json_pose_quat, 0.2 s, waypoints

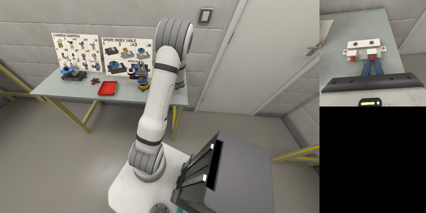R 172 -598 29, 28 -68 -68, -92 -38 0, 11. Base. Head -62 52. Camera -41 83 632, 29 -54 -79, -88 -47 0
{"arm": {"position": [0.172, -0.598, 0.029], "rotation": [0.222, 0.762, -0.509, 0.334], "gripper": 0.011}, "base": [0.000, 0.000, 0.000], "head": [-1.084, 0.906]}

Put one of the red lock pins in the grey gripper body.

{"arm": {"position": [0.164, -0.581, 0.033], "gripper": 0.000}}
